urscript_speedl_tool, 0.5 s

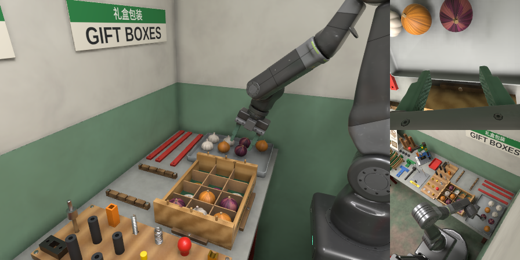R 173 398 792, -31 94 13, 84 34 -42, 62. Base. Camera 499, 0 40 92, 100 0 0

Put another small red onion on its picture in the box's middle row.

speedl(in_tool([0.126, 0.027, 0.041, 0.15, -0.04, -0.14]), a=5)
rq_move(111)
set_base([0.000, 0.000, 0.000])
